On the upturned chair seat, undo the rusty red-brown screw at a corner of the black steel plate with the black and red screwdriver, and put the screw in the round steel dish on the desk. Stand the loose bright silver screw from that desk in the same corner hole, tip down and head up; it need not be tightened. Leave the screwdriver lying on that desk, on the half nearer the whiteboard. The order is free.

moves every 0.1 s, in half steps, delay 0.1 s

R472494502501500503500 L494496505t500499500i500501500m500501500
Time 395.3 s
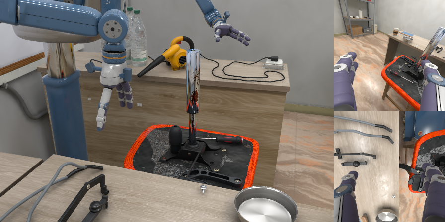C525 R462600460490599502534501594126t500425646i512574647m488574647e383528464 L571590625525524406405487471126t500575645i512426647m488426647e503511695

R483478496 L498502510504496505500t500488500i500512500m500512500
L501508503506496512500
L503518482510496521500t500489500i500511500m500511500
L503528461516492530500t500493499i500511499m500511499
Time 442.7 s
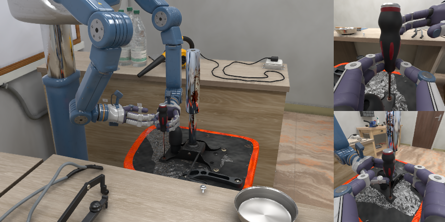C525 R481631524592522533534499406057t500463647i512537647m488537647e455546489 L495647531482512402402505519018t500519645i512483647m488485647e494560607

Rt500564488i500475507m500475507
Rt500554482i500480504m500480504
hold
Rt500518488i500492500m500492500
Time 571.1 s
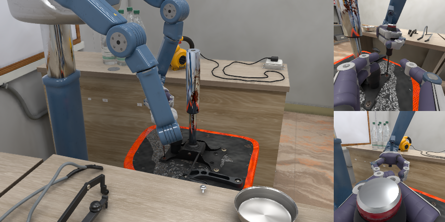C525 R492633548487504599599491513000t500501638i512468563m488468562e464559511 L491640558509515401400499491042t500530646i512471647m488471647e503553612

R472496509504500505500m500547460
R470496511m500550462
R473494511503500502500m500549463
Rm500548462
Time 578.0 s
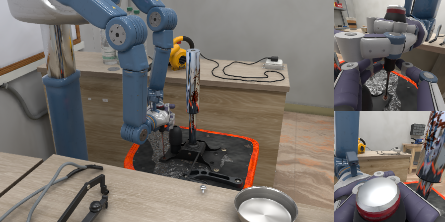C525 R503633545554499584584492446000t500502638i512468563m488468562e465552505 L493646532515511402401500485028t500523645i512478647m488478647e489560601

Rm500549463 Lm500499500
Rm500547460
Rm500550463 Lt500497500i500502501m500503500
Rm500549463 Lt500495500i500504501m500506500
Rm500548462 Lt500495500i500505500
Rm500550463 Lt500497500i500506500m500506500
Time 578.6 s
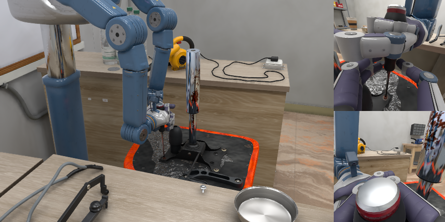C525 R503633545554499584584492446000t500502638i512468563m488468562e465552505 L493646532515511402401500485024t500521646i512479647m488480647e489560601

Rm500550462 Lt500500499i500506500m500506500
Rm500549463 Lt500497499i500502499m500502499
Rm500547460 Lt500487495i500508496m500508496
Rm500550463 Lt500477491i500514494m500515494
Rm500549463 Lt500473487i500519492m500519492
Rm500548462
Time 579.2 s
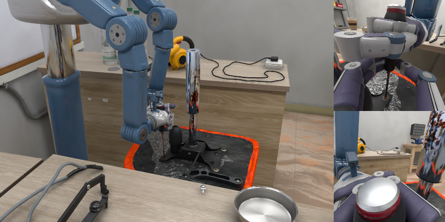C525 R503633545554499584584492446000t500502638i512468563m488468562e465552505 L493647532515511402401500485018t500518645i512483646m488484646e489560601

Rm500550463 Lt500475488m500519492
Rm500550462
Rm500549463
Rm500547460
R494498501m500550463
R494496501m500549463 L497500501
Rt500507496m500548462
R493496503m500550463
Rt500507497m500550462
Rm500549463
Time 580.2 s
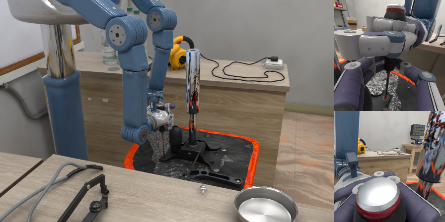C525 R503632545554498584584492446000t500502637i512468563m488468562e464552505 L493647532515510402401500485018t500518645i512483646m488484646e489560601

Rt500497495i500521461m500527463
Rt500501494i500512465m500518467
Rt500513495i500495489m500500490
Rt500527496i500485531m500487533
Rt500534491i500520580m500520584
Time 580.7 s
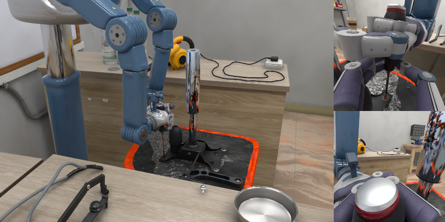C525 R503632545554498584584492446000t500503634i512464567m488466565e464552505 L493647532515510402401500485018t500518645i512483646m488484646e489560601

R496496502t500530490i500544585m500543588
Ri500554574m500554575
Rt500536480i500566570m500570570
Rt500541473i500576570m500580570
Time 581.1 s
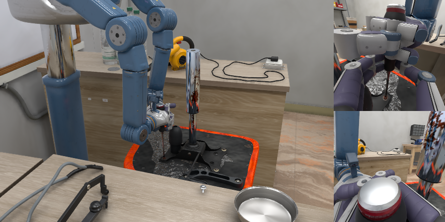C525 R503632545554498584584493446000t500502644i512451588m488450588e464552505 L493647532515510402401500485018t500518645i512483646m488484646e489560601

Ri500585569m500589568
R496494502i500589568m500593568
R496490502t500535477i500593567m500597567
R496486502t500532479i500598566m500601566
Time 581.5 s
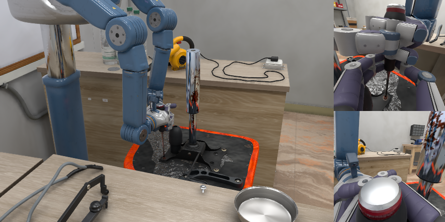C525 R503632545554498584584493446000t500507643i512452590m488451590e464552505 L493646532515510402401501485018t500518645i512483646m488484646e489560601

R494484501i500602565m500606564
R496496502499500502500i500605564m500607564 L496496502500500500500
Rt500531479
R496500502495502504500t500532477 L497500501
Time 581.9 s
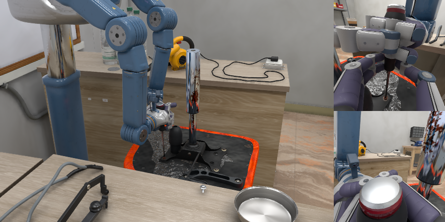C525 R503631545554497584584493446000t500508642i512452591m488451590e465552505 L493646532515510402401501484018t500518645i512483646m488484646e490560601

Rt500531478
Rt500529480i500595563
Rt500522483i500577518m500598561
Rt500512489i500557502m500570513
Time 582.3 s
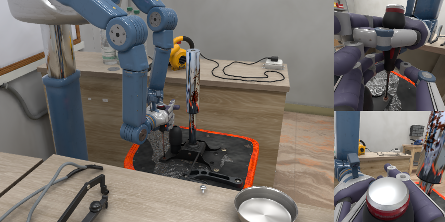C525 R503632545555497584584493445000t500531628i512515657m488492651e465552505 L493646532515510402401500485018t500518645i512482647m488483646e490560601

R497496501498502503500t500509492i500546496m500562504 Lt500477489i500520491
Ri500515501m500560503
Ri500499500
R496496499497500501500i500494500m500552500
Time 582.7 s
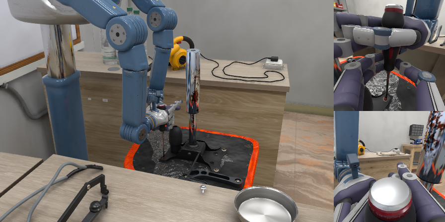C525 R503632545555498583583494445000t500533627i512522658m488505655e465552505 L493646532515510402401500485018t500517644i512482647m488483647e490560601

R496496499t500507493i500497500m500550500
Ri500499500 Lt500484493i500515494m500514494
Rm500516500 Lt500495499i500505499m500504499
Rt500507494i500497500m500502500 Lt500501500i500499500m500499500
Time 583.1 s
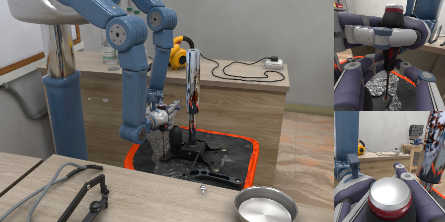C525 R503632545555497583583494445000t500533627i512517657m488522658e465552505 L493646532515510402401500485019t500518645i512481647m488483647e490560601

Ri500496499m500498500 Lt500503500i500497500m500497500
Ri500497499m500499500 Lt500503499i500497499m500497499
Rt500508493i500498499 Lt500502500
Rt500508494i500498499m500502500 Li500498500m500497500
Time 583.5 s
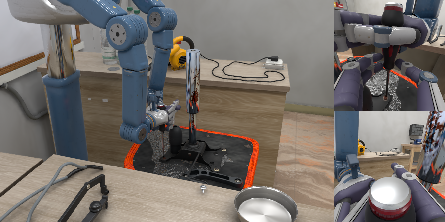C525 R503632545555498583583494445000t500532629i512511656m488515657e465551505 L493646532515510402401501485025t500521644i512478647m488480646e490560601

Rt500509494i500500499m500502500 Lt500502501
Ri500500499
Rt500509494i500502500m500501500
Rt500508494i500505500m500499500
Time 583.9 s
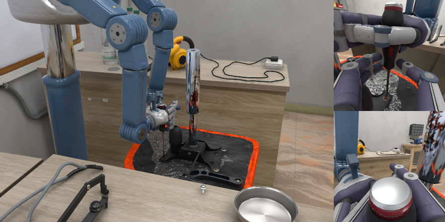C525 R503632545555498583583494445000t500533630i512508654m488512656e465551505 L493646532515510402401501485028t500523645i512478647m488478646e490560601

Rt500508494m500499499 Lt500501500
Rt500509494i500506501
Rt500508495i500502500
R498496503500500500500t500508495i500508501m500500499 L497492501500502500500
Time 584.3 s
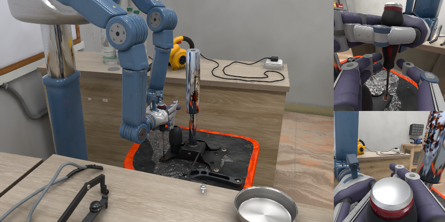C525 R503632545555498583583494445000t500533630i512508653m488510655e465551505 L493646532515510402401501485029t500524645i512478647m488478646e490560601

R498492503t500508495i500502500m500502500 L498488499500506500500
R496488502t500508496i500508501m500503500 L500484500500508500500
R496484502i500501500m500505500 L499482502500510500500
R496480502500504500500t500508496 L495480504500512500500
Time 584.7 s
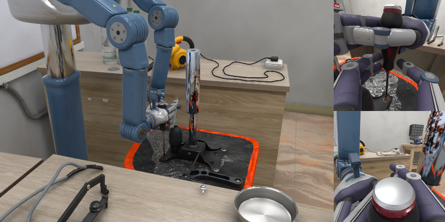C525 R503630545555498583583494445000t500534631i512509653m488510654e466550504 L493644532511511401401500489029t500524645i512477647m488478646e491558601

R495480504500508500500t500507496m500506500 L494480505500512500500
R495484504500514500500t500507496m500501500 L490482508499508502500
R494486505500518500500t500507496 L488484511499506502500
R491490506500524500500m500501500 L481488514
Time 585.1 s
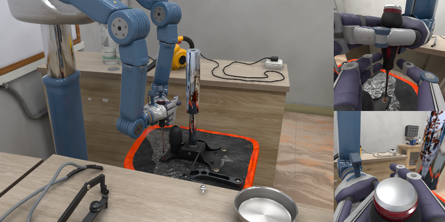C525 R503627545563498578578494437000t500534632i512509653m488509653e467547504 L492641533504511401400500496029t500524645i512477647m488478646e494554601

R491492506500528500500t500507497m500501500 L481492516
R491494506500528500500 L479494517
R491494506499528502500t500506497i500499503m500500499 L480494518
R490496508501528503500t500506496 L480494518
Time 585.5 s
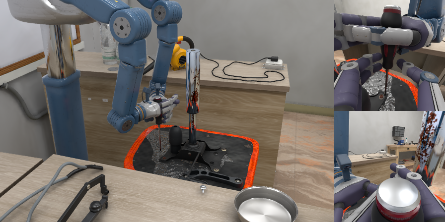C525 R503626546576498566565494425000t500533635i512510653m488509653e468547506 L489640536504511401400500496029t500524645i512477647m488478646e494554601

R491498506502528501500t500506496i500495500 L481494516
R489498505500530500500i500491495m500501503 L480496515
R488498504500528500500t500506496i500491494 L480498515500498500500
R488498504499526502500i500493495m500499502 L481498516
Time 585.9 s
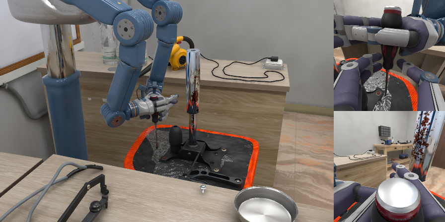C525 R502626546588498548548495412000t500532636i512511654m488510654e469549510 L486640539504511401400500496029t500524645i512477647m488478646e495554601

R489498502500522500500i500501499m500495496 L484498513498498499500
R491498503500516500500i500496498m500494495 L487498508
R493500503500510500500i500493498m500494496 L491498506
Ri500494498m500497498
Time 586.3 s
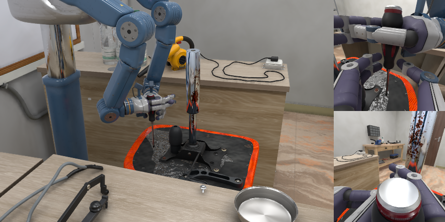C525 R500626546594498535535495406000t500533636i512506651m488506652e471552517 L483640542505510401400500495029t500524645i512477647m488478646e494555601

Ri500490497m500497498 L496498502
Ri500488496m500493497
Rt500507495i500487495m500492497
Ri500486495
Rt500506495m500493498 L497498493
Rt500506496i500491496m500492497 L496498488
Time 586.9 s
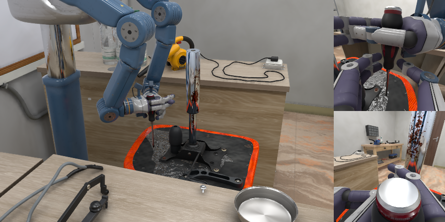C525 R500626546594498535535496406000t500532636i512504651m488504651e470552517 L483640541505510401400500495029t500524645i512477647m488478646e494555601

Rt500505496m500495502 L497496491
Rt500505497i500486494m500489500
Ri500492497m500489499
Ri500487495m500483496
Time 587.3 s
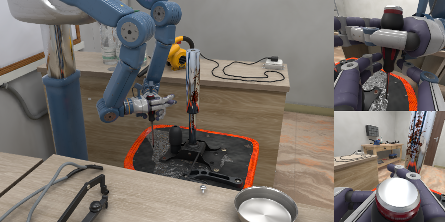C525 R500626546594498535535496406000t500531636i512503650m488510656e471552517 L483639540505510401400500495029t500524645i512477647m488478646e494554600

Ri500492497m500482495 Lt500495500i500506499m500505500
Rt500506495i500488495m500482495
Ri500492497 Lt500495500i500506500m500505500
Rt500505494i500488495 Lt500495500i500500499m500505500
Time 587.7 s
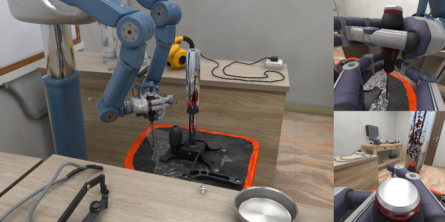C525 R500626546594498535534496406000t500532635i512503650m488512656e471552517 L483639540505510401400500495022t500520646i512480647m488482647e494554600

Rt500505495i500492497 Lt500499500i500501500m500501500
Rt500504495i500488495 Lt500489496i500509497m500508497
Rt500504496i500492497 Lt500481491i500517494m500515494
Rt500504496i500488495 Lt500476488i500521492m500519492
Rt500504496i500492497
Rt500504495i500488495m500482494 Lt500477488i500521492m500519492
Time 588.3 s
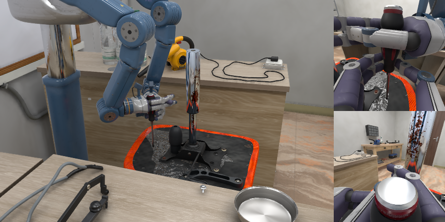C525 R500626546594499534534496406000t500533632i512503650m488511656e471552517 L483639540505510401400500495018t500517645i512481646m488483646e494554600

Ri500492497
Rt500503496i500488495 Lt500477489
Rt500505494i500492497m500486496
Rt500498501i500512501m500508502
Rt500491506i500523502m500519503
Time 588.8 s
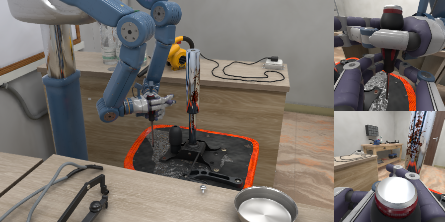C525 R500626546594499534534496406000t500532631i512501650m488508655e471552517 L483640540505510401400500495018t500517645i512481646m488483646e494554600

Rt500463521i500540502m500536501
Rt500428527i500555499m500554495
Rt500397519i500564495m500557492
Rt500390514i500553496m500556493
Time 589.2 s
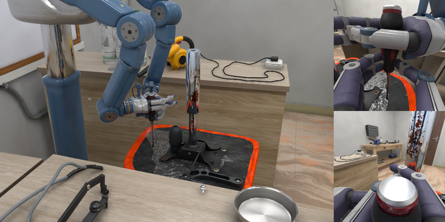C525 R500626546594499534534496406000t500531632i512514649m488517656e471552517 L483640540505510401400500495018t500517645i512481646m488483646e494554600

Rt500391509i500550493m500557493
Rt500459488i500521494m500525491
Ri500511498m500512495
Rt500498498i500506500
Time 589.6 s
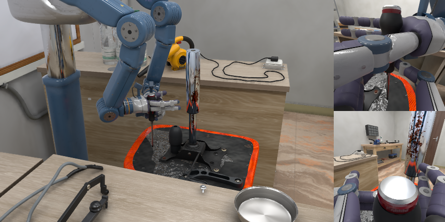C525 R500626546594499534534496406126t500423645i512571644m488572649e471552517 L483640540505510401400500495018t500517644i512481647m488483646e494554600

Rt500502502i500498502m500501498
Rt500513502i500481502m500488499
R497496501499500502500t500513501i500482501
R496496499498500503500i500485500
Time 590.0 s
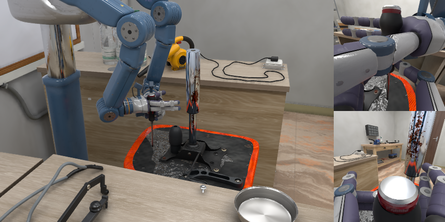C525 R500626546594499534534496406118t500430647i512563646m488567650e471551517 L483640540505510401400500495018t500517644i512481647m488483646e494554600

R492496497498500506500t500506498i500486500m500497497
R492496494497500508500t500506500i500487501m500492499
R490496493497500508500t500507500i500492501m500490500
R490496493497498508500t500508500i500495501m500489500
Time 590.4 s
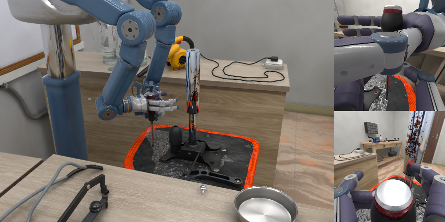C525 R499625545594504534534495406096t500439646i512546646m488558647e471549515 L483640540505510401400500495018t500517645i512481647m488483646e494554600

R489494495496498509500t500509500m500489500
R490488493494500513500t500509499m500490499
R491480492494502515500t500509500i500497500m500494500
R492470490492500522500t500509500i500495500m500495500
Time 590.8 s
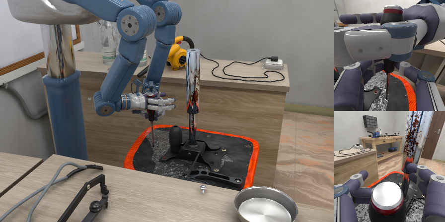C525 R498624543593512533534495406077t500450646i512543647m488545646e473543512 L483640540505510401400500495018t500517645i512481647m488483646e494554600

R492462487490500525500t500509500i500495500m500495500
R491454484489502529500t500507500m500495500
R491450482488502531500t500501500i500495500m500496500
R492448477487500533500t500501500i500499500m500499500
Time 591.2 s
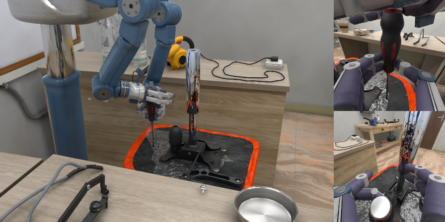C525 R497616540590532531534496406063t500459646i512539647m488540647e474523506 L483640540505510401400500495018t500517645i512481647m488483646e494554600

R491446474487500537500t500505500i500495500m500495500
R494452477494504540500t500505500m500495500
R498460479505510542500t500505500m500495500
R503468482520520545500t500505499i500496499
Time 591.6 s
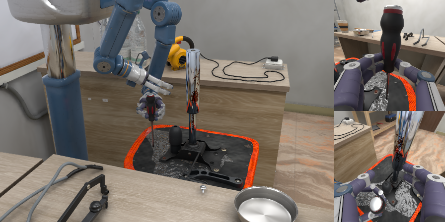C525 R496608535580553527534497406056t500462646i512535647m488536647e471503501 L483640540505510401400500495018t500517645i512481647m488483646e494554600

R507476486533530547500t500514497i500490498m500490498
R511484488542542548500t500501500i500500501m500499500
R511490488545550548500i500503501
R507494490546558549500
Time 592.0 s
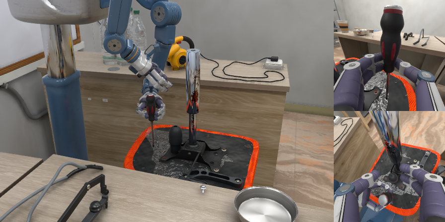C525 R498603532563574526505530405043t500470645i512530646m488530646e464479506 L483640540505510401400500495018t500517645i512481647m488483646e494554600

R498498492543564547500
R493502493542570544500
R487506498541572538500
R483508500538574536500
